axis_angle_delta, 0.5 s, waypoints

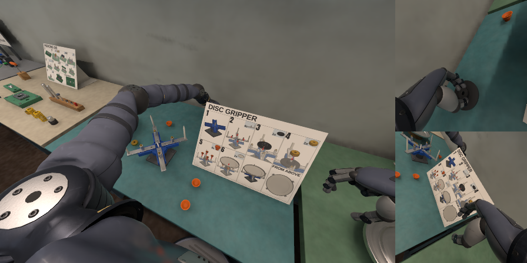R 380 -199 246, 0 0 -100, 70 71 0, 46, tips 15 16 124, 24 77 126, 6 77 125, -10 40 66, -22 39 59. L 716 274 50, 0 0 -100, -86 51 0, 23, tips 15 -28 124, 24 -65 126, 7 -66 125, -10 -41 57, -22 -41 52. Base. Head 30 46. Camera 120 40 585, 60 35 -72, 50 -87 0

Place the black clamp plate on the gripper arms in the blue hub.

right position: 0.0 0.0 0.0; gripper: 4.6; thumb: 0.0 0.0 0.0; index: 0.0 0.0 0.0; middle: 0.0 0.0 0.0; ring: 0.0 0.0 0.0; little: 0.0 0.0 0.0
left position: 0.0 0.0 0.7; rotation: -0.04 0.99 0.15 0.1; gripper: 0.8; thumb: 0.1 -1.1 -0.3; index: -0.1 0.7 -0.2; middle: 0.0 0.5 -0.2; ring: 0.0 0.0 -0.1; little: 0.0 -0.1 -0.1
base: 0.0 0.0 0.0
head: -0.1 0.0
